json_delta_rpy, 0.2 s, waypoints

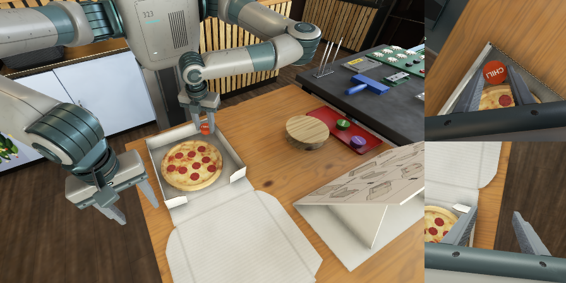R 665 -302 122, 0 7 -100, -1 -100 -7, 70. L 416 -9 51, -10 11 -99, 74 67 0, 45. Base. Camera 952 -224 571, -63 28 -72, 46 89 -6

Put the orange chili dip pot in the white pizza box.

{"right": {"position": {"x": -0.1, "y": -0.1, "z": 0.0}}, "left": {"position": {"x": 0.0, "y": 0.3, "z": -24.0}, "rotation": {"roll": -0.1, "pitch": 0.0, "yaw": 0.0}, "grip": 0.31}, "base": {"forward": 0.0, "left": 0.1, "turn_left": 0.0}}
